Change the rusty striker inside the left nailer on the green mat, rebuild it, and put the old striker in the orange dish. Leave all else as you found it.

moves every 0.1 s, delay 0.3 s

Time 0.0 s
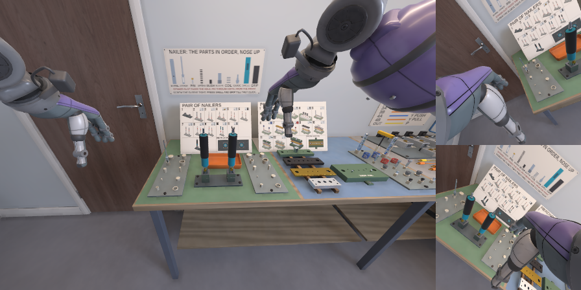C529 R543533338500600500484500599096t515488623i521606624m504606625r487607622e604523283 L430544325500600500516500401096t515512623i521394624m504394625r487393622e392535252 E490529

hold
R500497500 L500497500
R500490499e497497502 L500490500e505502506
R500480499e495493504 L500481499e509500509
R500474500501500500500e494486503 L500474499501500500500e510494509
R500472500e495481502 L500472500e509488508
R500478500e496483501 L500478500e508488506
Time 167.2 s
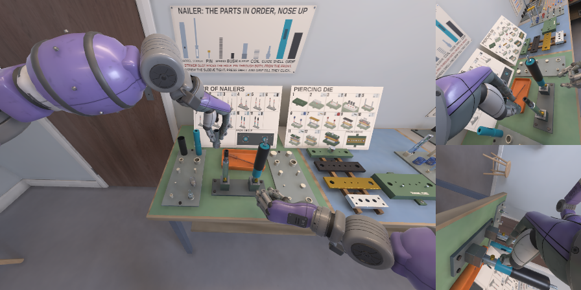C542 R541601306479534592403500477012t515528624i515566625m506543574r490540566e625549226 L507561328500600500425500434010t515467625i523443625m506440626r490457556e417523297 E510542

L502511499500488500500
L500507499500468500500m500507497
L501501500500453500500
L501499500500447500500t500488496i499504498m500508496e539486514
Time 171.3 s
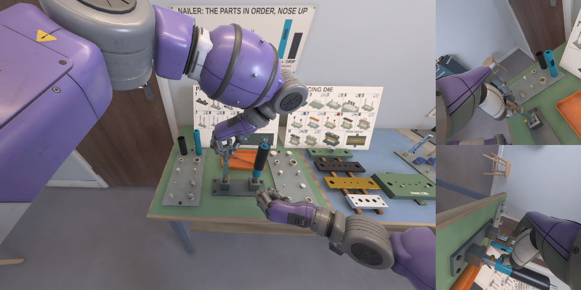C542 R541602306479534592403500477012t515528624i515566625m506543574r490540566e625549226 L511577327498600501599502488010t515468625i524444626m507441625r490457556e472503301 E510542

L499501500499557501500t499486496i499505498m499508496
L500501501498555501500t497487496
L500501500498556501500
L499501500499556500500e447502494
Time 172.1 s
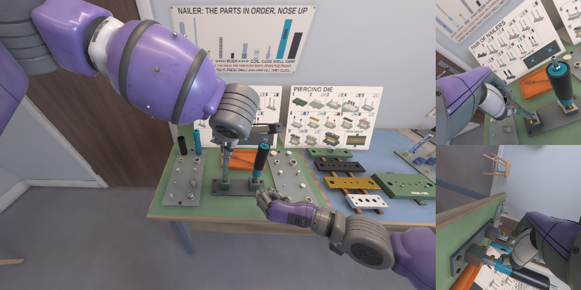C542 R541601306479534591403500477012t515528624i515566625m506543574r490540566e625549226 L512577327498600501499501400009t517467625i524443625m505442624r490457556e443499300 E510542

L499501501498543500500t496487496
L499500502499539500500
L500500502499536499500e487525503
L500500502499536499500e488542508
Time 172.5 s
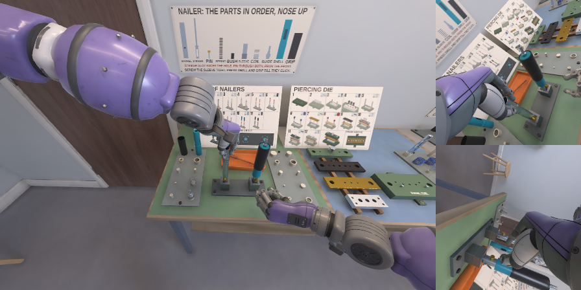C542 R541602306479534592403500477012t515528624i515566625m506543574r490540566e625549226 L512577326497600501427499432009t517467625i524443625m505442624r490457556e425502295 E510542

L499500501499539500500e492553511
L499500501499542500500
L500501500499546501500
L501500500499551501500
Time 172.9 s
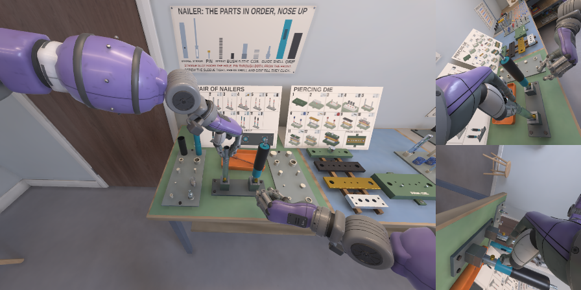C542 R541602306479534592403500477012t515528624i515566625m506543574r490540566e625549226 L512577327498600501402498478009t515467625i524443625m505441625r490457556e421516298 E510542

L500501500498556501500
L500501501498558501500e550511515
L501500500499557501500
L501500500499556501500e559496510
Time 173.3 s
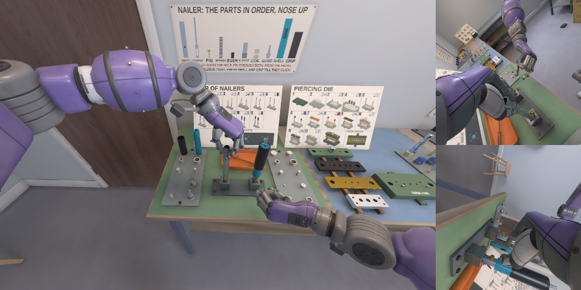C542 R541601306479534592403500477012t515528624i515566625m506543574r490540566e626549226 L511577326498600502411497545010t515467625i524443625m505441625r490457556e432527304 E510542

L501501500499557502500
L500500500500556502500e553491501
L501500500500556502500e547487497
L500500501500556502500e541482495
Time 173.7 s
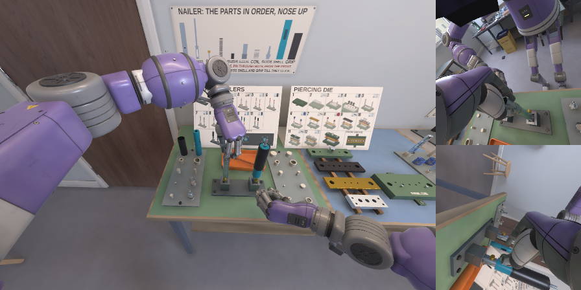C542 R541602306479534592403500477012t515528624i515566625m506543574r490540566e625549226 L511578327499600501471499596010t515467625i524444625m505441624r490457556e454528307 E510542

L500499501500542502500t496487496e528483495
L499499501501521502500
L499500501
hold
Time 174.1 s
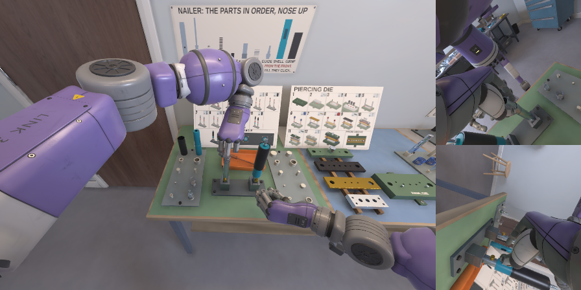C542 R541601306479534592403500477012t515528624i515566625m506543574r490540566e625549226 L512577326499600500547500588009t515467625i524444625m505441624r490457556e469522306 E510542

hold
L500501500t499492498i499502499m500505498
Lt500499500i500501500m500501500
L500501500t500501500i500499500m500499500
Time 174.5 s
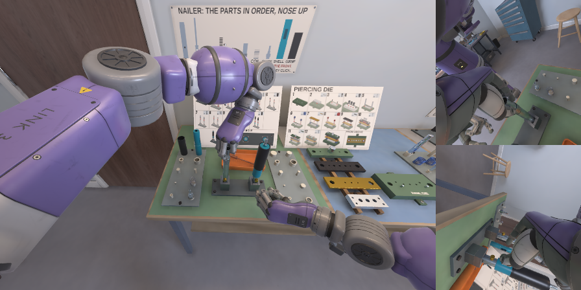C542 R541601306479534592403500477012t515528624i515566625m506543574r490540566e626549226 L511577326498600501556500583010t514467625i524444625m505441625r490457556e470521306 E510542

L500501500500497500500t500501500i500498500m500498500
L500501500501478500500t500502500i500498500m500498500
L500501500501457499500t500502500i500497500m500497500e478501504
L499500501501446499500t500504499i500493500m500495500r500501503
L499499501501443499500t501502499m501496500r500502506
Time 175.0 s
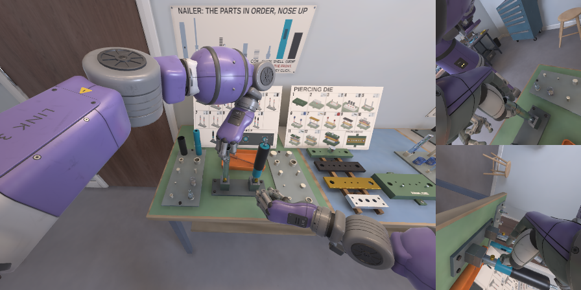C542 R541601306479534592403500477012t515528624i515566625m506543574r490540566e625549226 L511578326498600502546500589014t514470625i524442625m505439625r490457556e469522306 E510542

L500500500501444499500m501498500r500503507e449497499
L500499500501444499500t501500500r500502506
L500499500501444498500r500501504e445491491
L500499500501444498500
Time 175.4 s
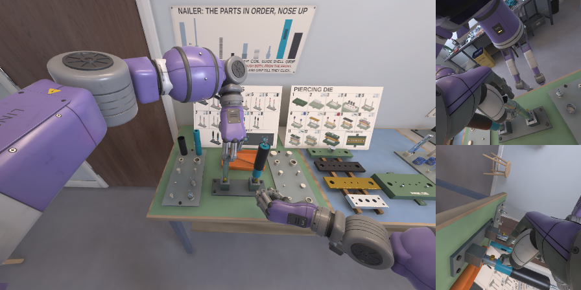C542 R541601306479534591403500477012t515528624i515566625m506543574r490540566e625549226 L511578327497600502469497595022t514472624i524435625m506434625r490459561e452522307 E510542

Re500500500 L499499500501443498500r500500502e452482483
L500499499501445498500
L500499499501450498500e474469482
L500499499501456498500
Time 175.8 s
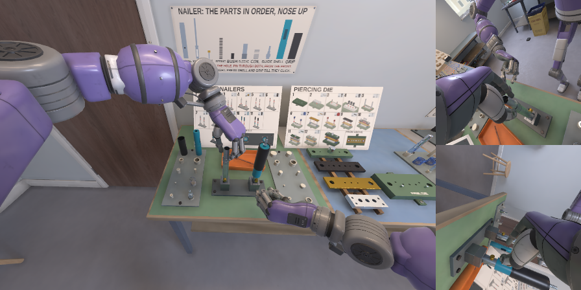C542 R541602306479534591403500477012t515528624i515566625m506543574r490540566e626549226 L511578327496600501410496544023t515472624i524435625m506434625r490460565e431517302 E510542

L500500499501462499500e504455485
L501500499501470499500
L501499500501476499500
L500500500501479499500
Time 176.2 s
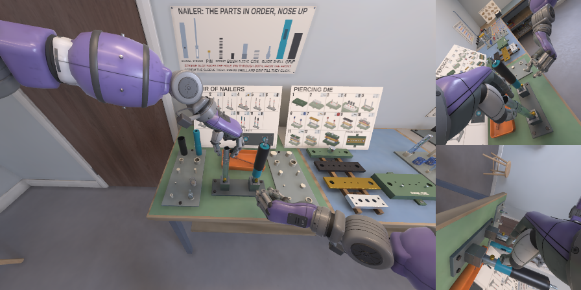C542 R541602306479534592403500477012t515528624i515566625m506543574r490540566e625549226 L511578327497600501402497480023t515472624i524435625m506434625r490460566e426502296 E510542

L499499500500479500500e532463486
L499499499500479500500e519480491
L500501499500473500500e497506503
L500501500501465500500e486524513
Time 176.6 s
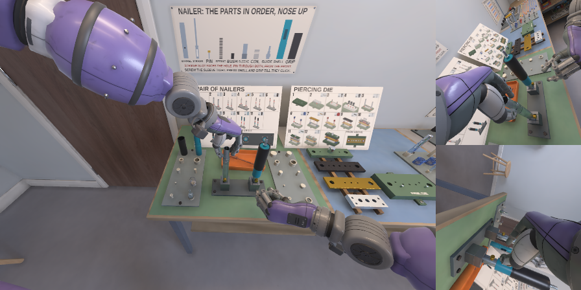C542 R541602306479534592403500477012t515528624i515566625m506543574r490540566e625549226 L511578327498600501413499450023t515472624i524435625m506434625r490460566e437485290 E510542

L501499502502457499500e490533519
L501498502502451499500e505535522
L501500501501446499500
L500500500501444499500
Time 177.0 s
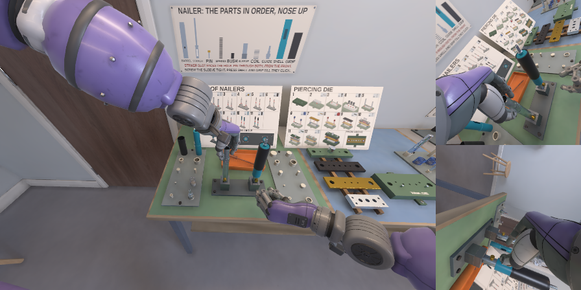C542 R541601306479534592403500477012t515528624i515566625m506543574r490540566e626549226 L512578326498600501446500416023t515472624i524435625m506434625r490460566e435491294 E510542

L501500499501444500500
L500501499501444500500
L500501499501444500500e549507504
L500501499501443500500
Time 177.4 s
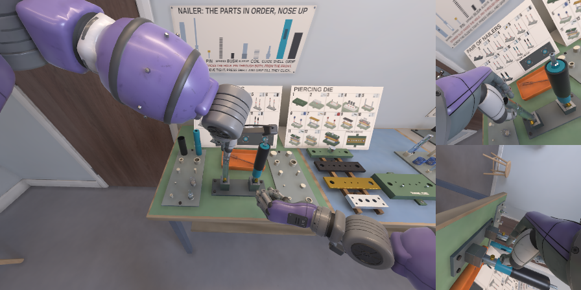C542 R541601306479534592403500477012t515528624i515566625m506543574r490540566e625549226 L511578327499600501522501402023t515472624i524435625m506434625r490460566e449497300 E510542

L501500499500444500500e539511501
L501501499500444500500e534512500
L500500499500449500500
L500500499500469500500
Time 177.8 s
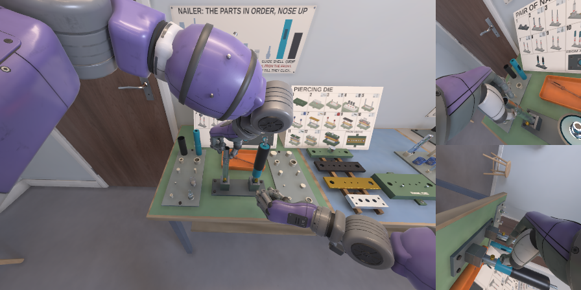C542 R541601306479534592403500477012t515528624i515566625m506543574r490540566e625549226 L511578327499600502580502440023t515472624i524435625m506434625r490460566e462500301 E510542

L500501500500489500500
hold
hold
Lt500497500i500503500m500502500
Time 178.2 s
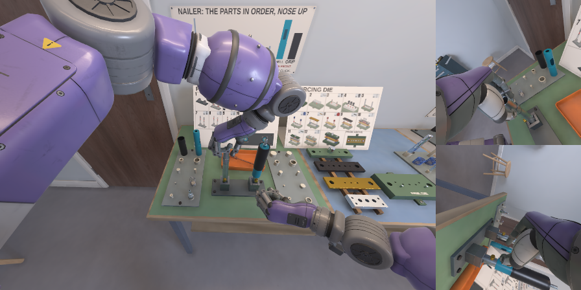C542 R541602306479534592403500477012t515528624i515566625m506543574r490540566e625549226 L511578327498600501600502494023t515472624i524435625m506434625r490460566e473506302 E510542

Lt500495500i500505500m500504500
Li500505500
Lt500496500i500505500m500504500
Lt500496500i500505500m500504500
Lt500501500i500506500m500504500
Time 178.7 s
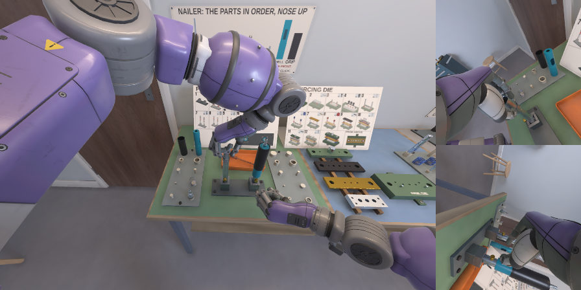C542 R541602306479534592403500477012t515528624i515566625m506543574r490540566e625549226 L511578327498600501600502493017t515469624i524438625m506437625r490460566e473506302 E510542

Lt500498499i499502499m499500500
L500500500t501492498i499502499m500501499r500499499
Lt502486496i499503498m500502498r500500497
Lt501489497
